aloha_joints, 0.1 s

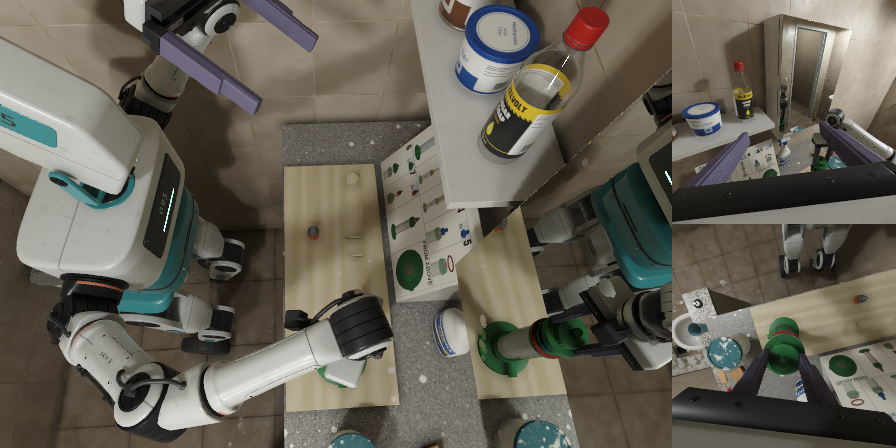R joints 128 26 -109 51 -63 111 -139, 539 -259 312, 0 0 -100, 28 96 0, 53. L joints 137 16 -47 76 75 -98 -129, 422 28 669, 85 -43 -32, -38 -90 19, 128. Torso joints 367. Base. Camera 497 -325 1048, 1 38 -93, 100 6 3
[2.389, 0.280, -0.817, 1.327, 1.308, -1.719, -2.246, 1.00, 2.240, 0.449, -1.895, 0.890, -1.092, 1.935, -2.424, 0.41, 0.367, 0.000, 0.000, 0.000]

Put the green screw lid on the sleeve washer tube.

[2.389, 0.280, -0.817, 1.327, 1.308, -1.719, -2.245, 1.00, 2.242, 0.450, -1.895, 0.897, -1.094, 1.933, -2.420, 0.34, 0.368, 0.000, 0.000, 0.000]
